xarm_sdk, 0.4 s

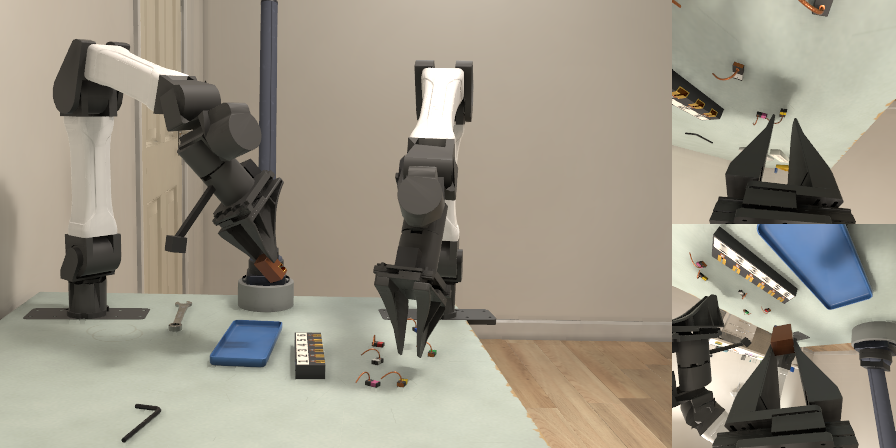R 261 -1 142, -22 63 -75, -67 -65 -35, 24. L 374 199 41, 43 -22 -87, 46 89 0, 24. Camera 1417 9 376, -98 8 -16, 8 100 2
right.set_servo_cartesian([260.5, -0.8, 141.7, -154.7, 34.0, -30.7])
right.set_gripper_position(272)
left.set_servo_cartesian([374.4, 199.2, 41.1, 179.7, 29.0, 152.5])
left.set_gripper_position(272)

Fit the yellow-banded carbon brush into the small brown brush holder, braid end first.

right.set_servo_cartesian([260.7, -0.7, 141.7, -154.6, 34.0, -30.6])
right.set_gripper_position(159)
left.set_servo_cartesian([378.2, 198.4, 38.3, 179.5, 29.3, 152.7])
